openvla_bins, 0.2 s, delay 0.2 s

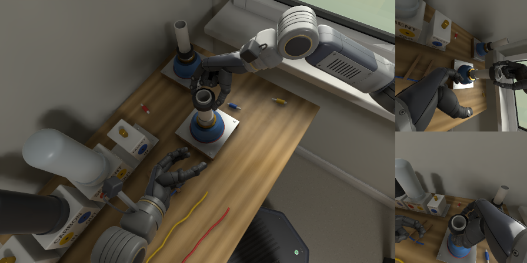R 18 -84 531, -31 73 61, -75 -58 32, 35, tips 15 13 124, 15 81 126, 7 44 63, -10 43 56, -22 42 51. L -14 67 512, 83 -45 33, 47 24 -85, 72, tips 15 -3 124, 24 -90 125, 6 -90 125, -10 -40 66, -21 -39 60. Base. Camera 654, -9 -40 -91

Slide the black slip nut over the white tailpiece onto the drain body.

130 136 147 128 128 128 51 128 128 128 128 128 128 128 128 128 128 128 128 128 128 128 128 128 128 128 128 128 194 128 128 128 128 128 128 128 128 128 128 128 128 128 128 128 128 128 128
